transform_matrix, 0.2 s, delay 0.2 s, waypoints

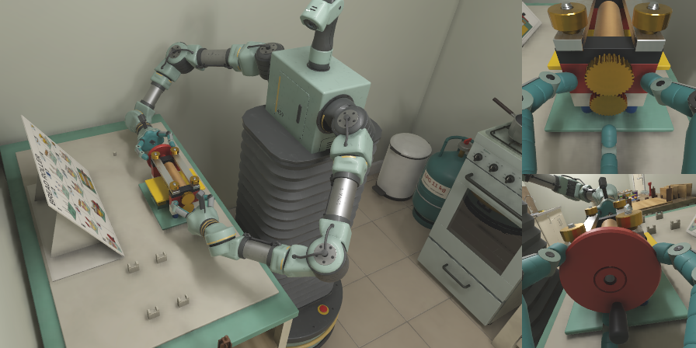R 440 -219 923, -1 100 0, 73 0 -69, 89, tips 0 -51 146, 46 28 146, -45 27 146. L 441 18 896, -1 -95 -31, -87 -15 48, 71, tips 0 44 146, 38 -22 146, -38 -22 146. Base. Camera 822 933 1847, -44 -64 -63, -86 50 9
right matrix: 0.686 0.727 -0.007 0.440 0.006 0.004 1.000 -0.219 0.727 -0.686 -0.002 0.923; gripper: 0.089; thumb: 0.000 -0.051 0.146; index: 0.046 0.028 0.146; middle: -0.045 0.027 0.146
left matrix: 0.502 -0.865 -0.005 0.441 -0.271 -0.151 -0.951 0.018 0.822 0.478 -0.310 0.896; gripper: 0.071; thumb: 0.000 0.044 0.146; index: 0.038 -0.022 0.146; middle: -0.038 -0.022 0.146
base: 0.000 0.000 0.000

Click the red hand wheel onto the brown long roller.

right matrix: 0.682 0.732 -0.007 0.439 0.003 0.007 1.000 -0.207 0.732 -0.682 0.003 0.922; gripper: 0.075; thumb: 0.000 -0.009 0.133; index: -0.010 -0.002 0.119; middle: 0.010 -0.002 0.118
left matrix: 0.508 -0.861 0.002 0.441 -0.272 -0.162 -0.949 0.006 0.818 0.481 -0.316 0.897
base: 0.000 0.000 -0.001
